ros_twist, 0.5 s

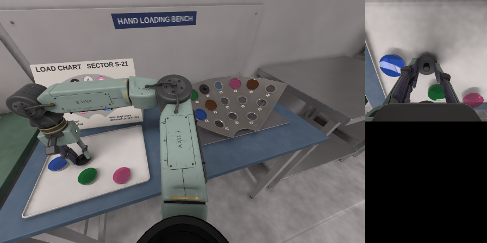R 540 385 888, 0 0 -100, 31 -95 0, 36. Base. Head 0 42. Camera 239 0 1336, 74 0 -67, 0 -100 0

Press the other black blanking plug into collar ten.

twist: {linear: {x: 0.000, y: 0.000, z: -0.002}, angular: {x: 0.00, y: 0.00, z: 0.00}}
gripper: {position: 0.000}
cmd_vel: {linear: {x: 0.000, y: 0.000}, angular: {z: 0.000}}
head: {pan: 0.00, tilt: 0.00}
